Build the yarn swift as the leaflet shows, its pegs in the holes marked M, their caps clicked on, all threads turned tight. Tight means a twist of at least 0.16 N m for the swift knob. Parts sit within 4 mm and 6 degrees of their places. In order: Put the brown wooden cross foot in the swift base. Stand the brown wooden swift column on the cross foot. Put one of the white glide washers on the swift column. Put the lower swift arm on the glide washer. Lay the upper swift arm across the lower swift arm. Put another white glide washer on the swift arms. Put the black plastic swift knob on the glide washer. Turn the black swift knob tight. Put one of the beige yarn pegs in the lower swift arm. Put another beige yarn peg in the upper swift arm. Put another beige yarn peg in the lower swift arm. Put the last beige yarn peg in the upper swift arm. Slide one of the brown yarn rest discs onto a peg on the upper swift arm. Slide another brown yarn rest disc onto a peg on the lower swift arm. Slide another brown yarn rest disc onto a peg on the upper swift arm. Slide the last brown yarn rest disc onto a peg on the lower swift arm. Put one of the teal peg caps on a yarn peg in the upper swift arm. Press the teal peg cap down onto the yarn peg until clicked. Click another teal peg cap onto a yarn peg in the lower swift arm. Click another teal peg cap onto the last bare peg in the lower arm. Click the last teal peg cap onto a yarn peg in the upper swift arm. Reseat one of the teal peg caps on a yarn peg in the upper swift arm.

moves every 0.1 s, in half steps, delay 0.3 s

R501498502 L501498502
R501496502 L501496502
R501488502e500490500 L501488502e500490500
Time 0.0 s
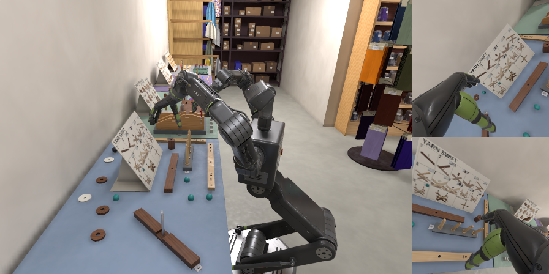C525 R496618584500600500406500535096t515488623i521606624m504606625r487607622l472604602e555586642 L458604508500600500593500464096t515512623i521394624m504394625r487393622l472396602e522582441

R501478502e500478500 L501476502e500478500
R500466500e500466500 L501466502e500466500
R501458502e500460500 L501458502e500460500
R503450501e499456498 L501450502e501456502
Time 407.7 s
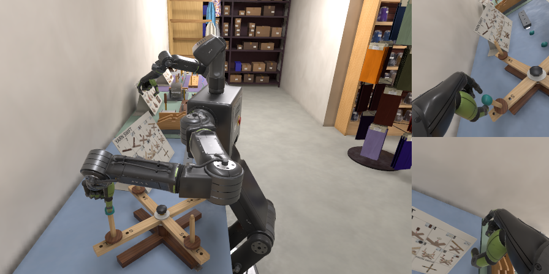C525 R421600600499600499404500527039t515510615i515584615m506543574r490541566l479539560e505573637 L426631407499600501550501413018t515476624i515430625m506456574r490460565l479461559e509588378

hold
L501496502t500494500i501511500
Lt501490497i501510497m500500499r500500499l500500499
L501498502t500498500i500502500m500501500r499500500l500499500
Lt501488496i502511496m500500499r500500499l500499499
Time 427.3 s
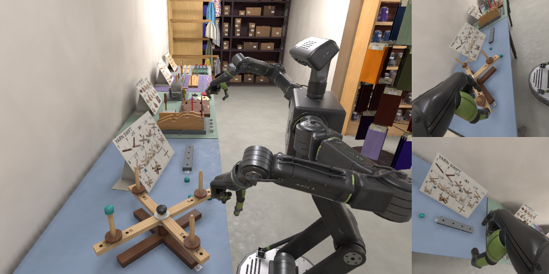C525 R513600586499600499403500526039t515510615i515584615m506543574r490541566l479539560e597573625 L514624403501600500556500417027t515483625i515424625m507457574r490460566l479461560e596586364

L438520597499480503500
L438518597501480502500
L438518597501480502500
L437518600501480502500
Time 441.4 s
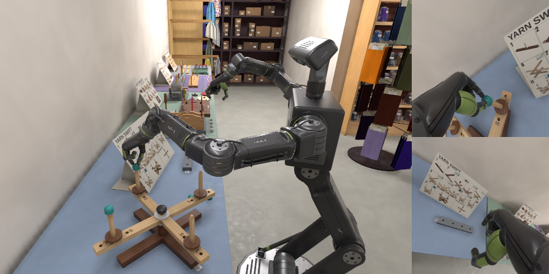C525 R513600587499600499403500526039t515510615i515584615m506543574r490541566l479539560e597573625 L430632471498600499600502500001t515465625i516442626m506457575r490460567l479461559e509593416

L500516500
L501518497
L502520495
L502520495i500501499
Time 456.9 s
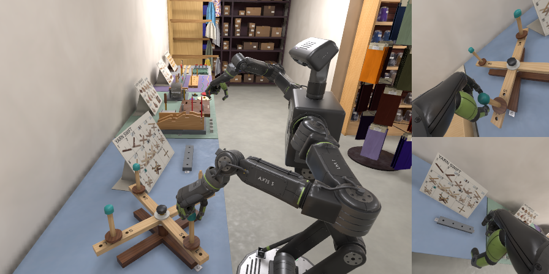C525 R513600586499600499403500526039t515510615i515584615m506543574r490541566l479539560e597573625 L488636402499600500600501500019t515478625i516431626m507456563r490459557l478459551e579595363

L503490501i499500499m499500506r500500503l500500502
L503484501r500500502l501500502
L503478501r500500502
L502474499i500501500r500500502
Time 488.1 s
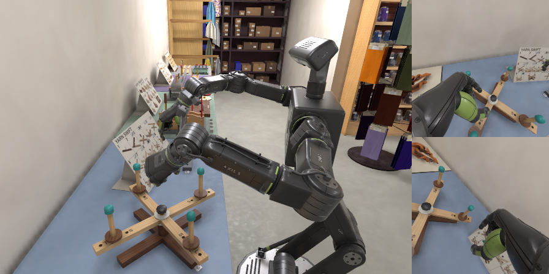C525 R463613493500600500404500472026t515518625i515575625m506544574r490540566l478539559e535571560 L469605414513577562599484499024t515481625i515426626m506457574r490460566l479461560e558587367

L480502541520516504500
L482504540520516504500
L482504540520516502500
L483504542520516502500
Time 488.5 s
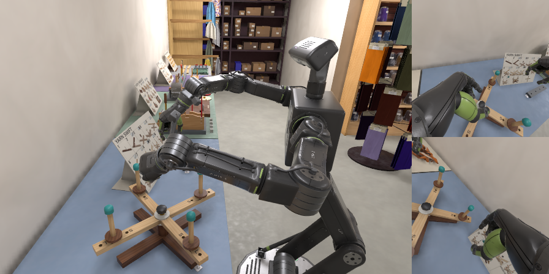C525 R463613493500600500404500472026t515518625i515575625m507544574r490540566l478539559e535571560 L465606423521568571598487484024t515481625i515426626m506457574r490460566l479461560e551585370

L484502539518516502500
L486502534518514502500
L486502532515512501500
L486502532515512501500
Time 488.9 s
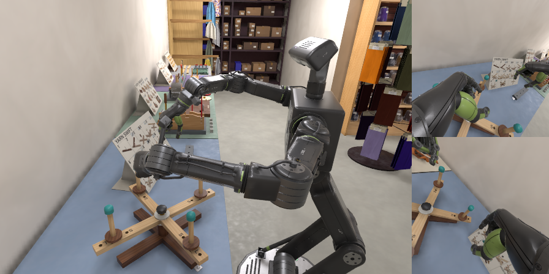C525 R463613493500600500404500472026t515518625i515575625m506544574r490540566l478539559e535571560 L460608432529557577595492470024t515481625i515426626m506457574r490460566l479461560e543585374

L486500534515512501500
L488502532515512501500e463522528
L494500521511508501500e475520519
Le490512508
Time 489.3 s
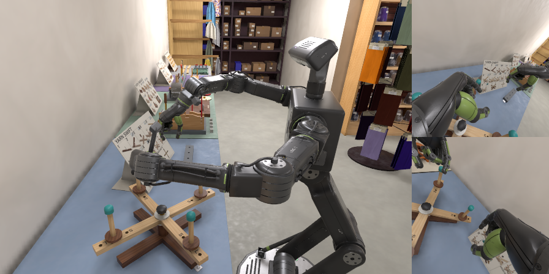C525 R463613493500600500404500472026t515518625i515575625m507544574r490540566l478539559e536571560 L457608439536548580592497461024t515481625i515426626m506457574r490460566l479461560e535586380

hold
hold
hold
hold
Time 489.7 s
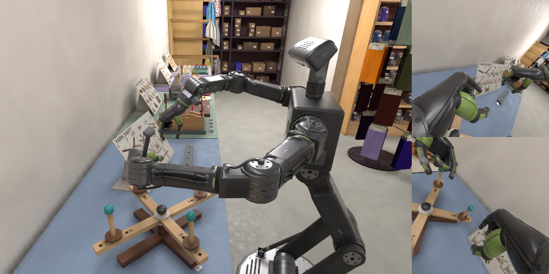C525 R463613493500600500404500472026t515518625i515575625m506544574r490540566l478539559e536571560 L455609442540543581590500456024t515481625i515426626m506457574r490460566l479461560e533589382

L501498504
hold
hold
L504498501
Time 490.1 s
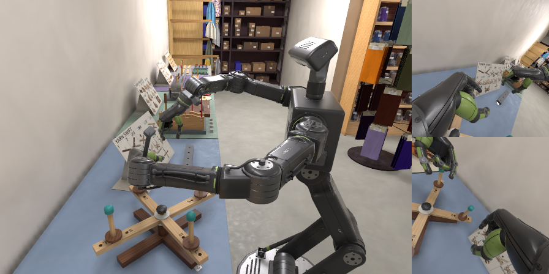C525 R463613493500600500404500472026t515518625i515575625m506544574r490540566l478539559e536571560 L455609442540543581590500456024t515481625i515426626m506457574r490460566l479461560e532589382

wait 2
B502502502
B508509509
B517519519
L496502495500500500500 B526528528
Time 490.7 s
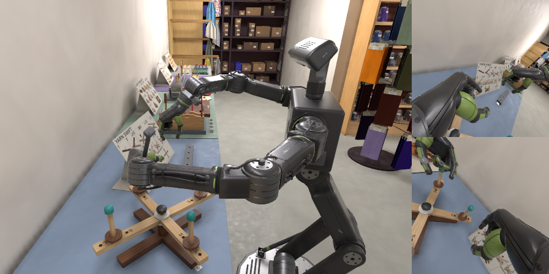C525 R463613493500600500404500472026t515518625i515575625m506544574r490540566l478539559e535571560 L455609442540543581590500456024t515481625i515426626m506457574r490460566l479461560e532589381

L491506492 B533536535
B539543541
B542546544
B542547545
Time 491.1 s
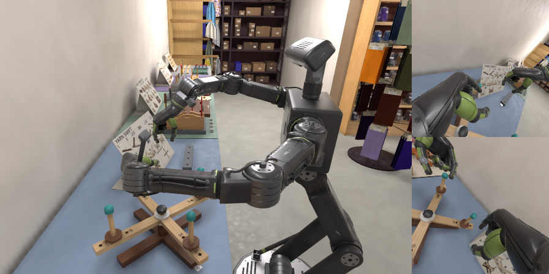C525 R454613478499600500406499466026t515518625i515575625m507544574r490540566l478539559e518572545 L449608427534544583593500462024t515481625i515426626m506457574r490460566l479461560e528589368

B540546545
B537542542
B533536536
B526529528
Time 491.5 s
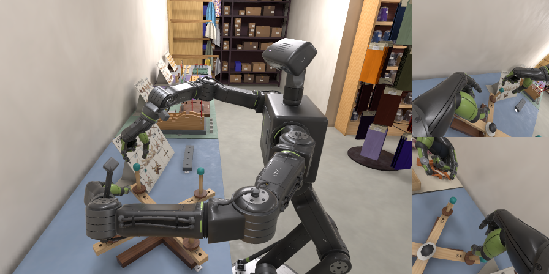C525 R434614441500600500411500454026t515518625i515575625m507544574r490540566l478539559e489571518 L436609390523543587597499474024t515481625i515426626m506457574r490460566l479461560e524589343

B518520519
B509509509
hold
hold
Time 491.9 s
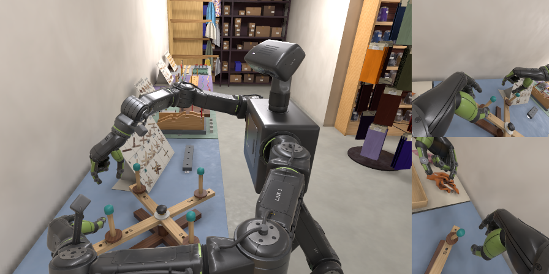C525 R424613413500600500416500445026t515518625i515575625m507544574r490540566l478539559e473571498 L431609362514543589599500484024t515481625i515426626m506457574r490460566l479461560e524589326

hold
hold
hold
hold
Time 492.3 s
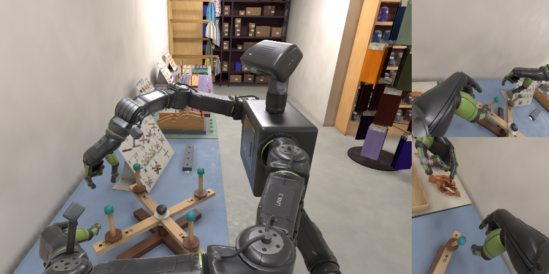C525 R424612412499600500417499445026t515518625i515575625m507544574r490540566l478539559e472571498 L432608362513544589599500485024t515481625i515426626m506457574r490460566l479461560e523589326

hold
hold
L506494506
L503496503
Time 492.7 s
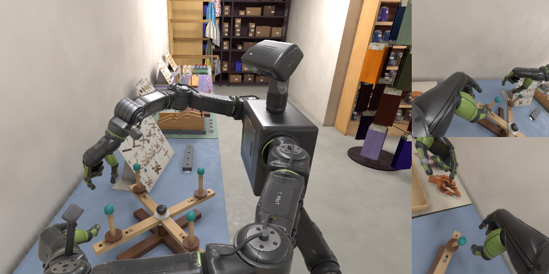C525 R424613410500600500417500445026t515518625i515575625m507544574r490540566l478539559e472571497 L431609360514543589599500485024t515481625i515426626m506457574r490460566l479461560e523589326

hold
Re500504494 Le492518503
Le495530504
Le495530504
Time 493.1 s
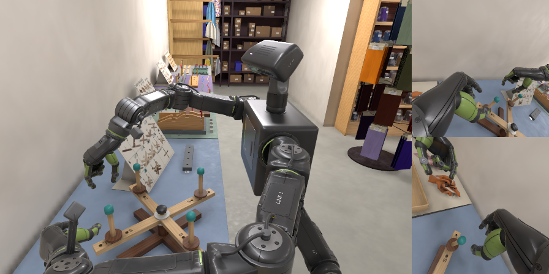C525 R424613411500600500417500445026t515518625i515575625m507544574r490540566l478539559e472571497 L431609361513544589599500485024t515481625i515426626m506457574r490460566l479461560e523589326

Le495522504
Le491526505
Le494528506
Le492528507
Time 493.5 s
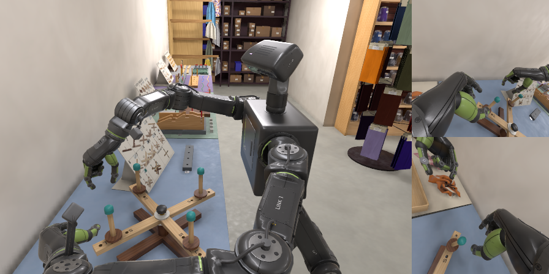C525 R424613411500600500417500445026t515518625i515575625m507544574r490540566l478539559e472572497 L431609360514543589599500485024t515481625i515426626m506457574r490460566l479461560e523594326

Le490526508
Le486528509
Le489528510
Le487528511
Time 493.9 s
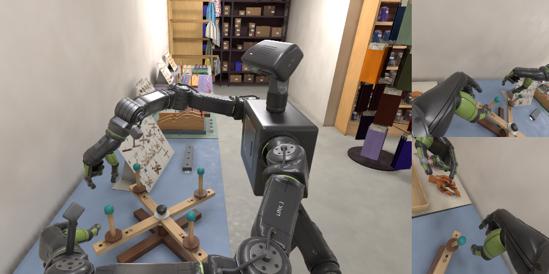C525 R424613411500600500417500445026t515518625i515575625m507544574r490540566l478539559e472572497 L431609360514543589599500485024t515481625i515426626m506457574r490460566l479461560e522600327

Le487530513
Le486528513
hold
hold
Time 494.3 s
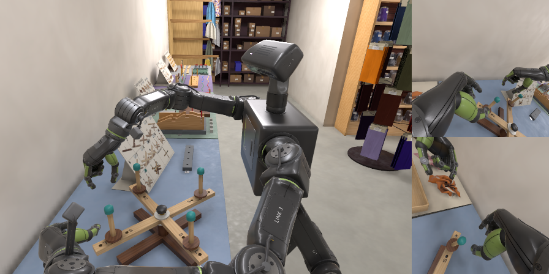C525 R424613411500600500417500445026t515518625i515575625m507544574r490540566l478539559e472572497 L431609360514543589599500485024t515481625i515426626m506457574r490460566l479461560e520606329

hold
R504514501 L496516518
R506530498 L490538533
R504538499 L485556548
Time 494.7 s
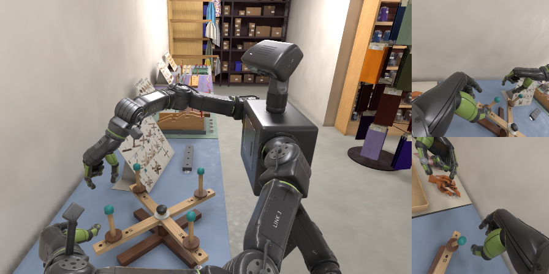C525 R424613411500600500417500445026t515518625i515575625m507544574r490540566l478539559e472572497 L431609361514543589599499485024t515481625i515426626m506457574r490460566l479461560e520608330

R504534501 L482560553
R507536502 L483564556
R507534502 L483562556
R504532501 L483562556
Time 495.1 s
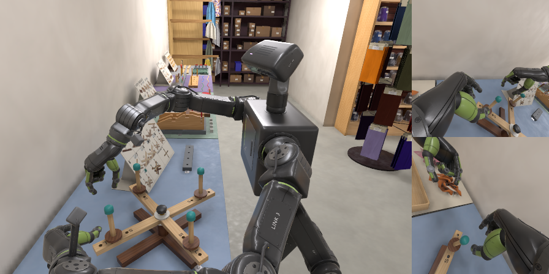C525 R424620410500600500417500445026t515518625i515575625m507544574r490540566l478539559e472575497 L428618368514543589599499485024t515481625i515426626m506457574r490460566l479461560e518613332

R504528501 L483564556
R504516501 L486564558
L491560560
L501552563
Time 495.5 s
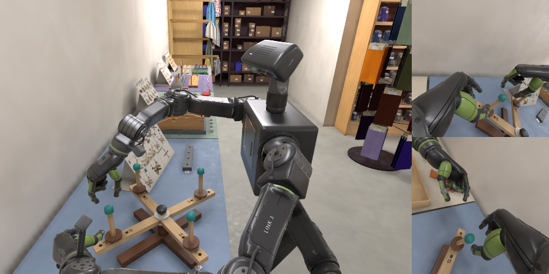C525 R425627410500600500417500445026t515518625i515575625m506544574r490540566l478539559e471579497 L424632379514543589599499485024t515481625i515426626m506457574r490460566l479461560e516621337

L507544563
L507534552
L507524540
L505512521
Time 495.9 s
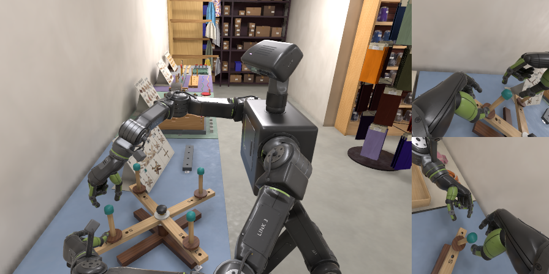C525 R425629410500600500417500445026t515518625i515575625m507544574r490540566l478539559e471579497 L422645392514543589599499485024t515481625i515426626m506457574r490460566l479461560e515628342

hold
hold
hold
hold
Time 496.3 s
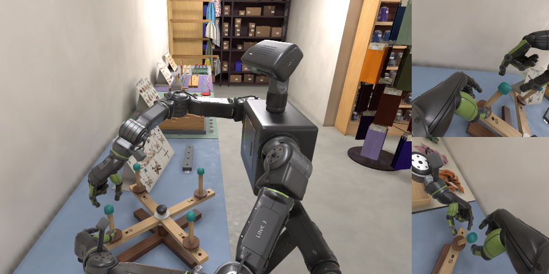C525 R425629410500600500417500445026t515518625i515575625m507544574r490540566l478539559e471579497 L423650399514543589599499485024t515481625i515426626m506457574r490460566l479461560e515630343

hold
L503496501
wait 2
R503510501 L505504513
R503522501 L507510527
R503528503 L509512533e501506504
R501526504e499526496 L509512533e501504504
R501522502e498530494 L508510529
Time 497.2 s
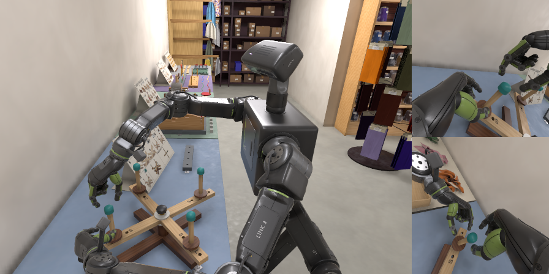C525 R425630410500600500417500445026t515518625i515575625m507544574r490540566l478539559e471580497 L423651400514544589599499485024t515481625i515426626m506457574r490460566l479461560e516631344

R503518501e499528496 L507510527
R503510501 L505504515
R503502503
hold
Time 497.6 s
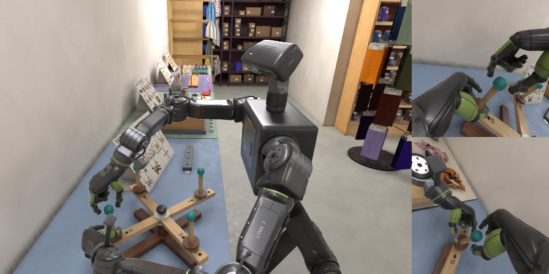C525 R425636410500600500417500445026t515518625i515575625m507544574r490540566l478539559e470586497 L425654406514544589599499485024t515481625i515426626m506457574r490460566l479461560e516632344

hold
Rt500507500i500495500 Lt500493500i500506500
hold
Rt500507500i500495500 Lt500493500i500506500
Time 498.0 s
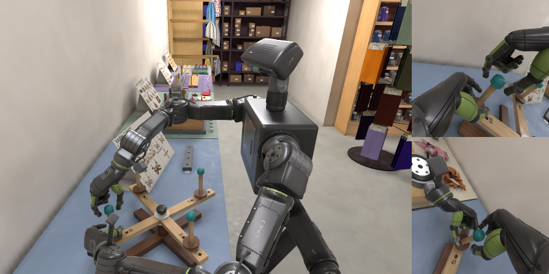C525 R425637410500600500417500445026t515518625i515575625m507544574r490540566l478539559e470586497 L425655407514544589599499485024t515481625i515426626m506457574r490460566l479461560e516632345

Rt500505500i500495500 Lt500494500i500506500
Rt500505500i500495500 Lt500495500i500506500
Rt500505500i500495500 L503498503t500495500i500506500
Rt500500499 Lt500495500i500506500
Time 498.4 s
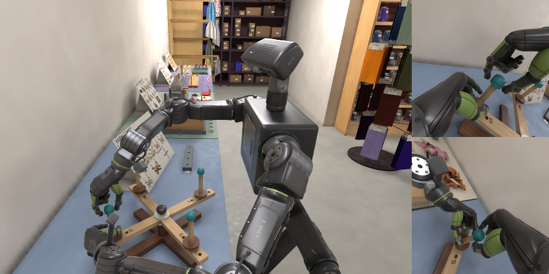C525 R425637410500600500417500445016t515525625i515570625m507543574r490540566l478539559e470586497 L425655407514544589599499485014t515474625i515432626m507457574r490460566l479461560e516632345

Rt501512497i502488497m500500499r500500499 Lt500495500i501506500
Rt503524491i504476491m500500497r500500497l501500497 Lt500494500i501507500
Rt504534486i506468486 Lt500493498i501507498
Rm500500497r500500497 Lt502481493i503519492m500500498r500499498l500499498
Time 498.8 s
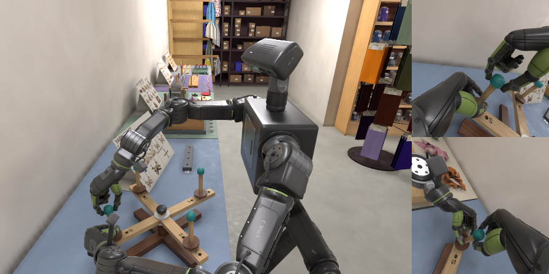C525 R425637410500600500417500445013t515527625i515567626m507543574r490540566l478539559e470586497 L425655408514544589599499485005t515468625i515439626m506457574r490460566l479461560e516632345

Rt504533486i506469486m500500497r500500497l501500498 Lt504470485i506530484m500500497r500500497l501500497
Rm500500497r500500497l500500498 Lt504467484i506532483m500500497l501500497
Rm500500497r500500497l500500498 Lt504466484i507532483m500500497r500500497l501500497
Rm500500497r500500497l500500498 Lm500500497r500500497
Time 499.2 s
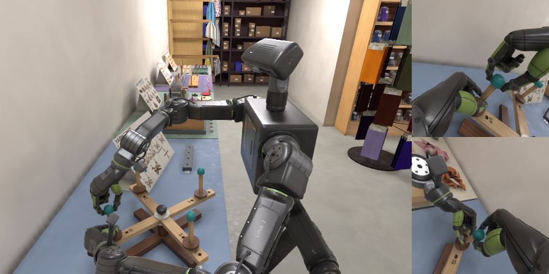C525 R425637410500600500417500445010t515530624i515565625m507544571r490540563l479539556e470586497 L425655408514544589599499485002t515466625i516442626m507457573r490460565l479461558e516632345

Lm500500497r500500497l500500498
Rt503532486m500500497r500501498l500501498 Lm500500497r500500497l500500498
hold
R503496501 Lm500500497r500499497l500499498
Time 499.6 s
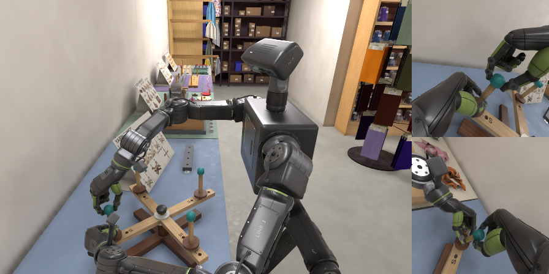C525 R425637410500600500417500445010t516530624i515565625m507544567r490540559l479539553e470586497 L425655408514544589599499485001t515465624i516443625m507456569r490460561l479461555e516632345

R503494501m500501498r499501499l500501499
R501492504 Lm500500497
R501492504
R503492503r500501499l500501499 Lm500499498r499499499l500499499
R503492501
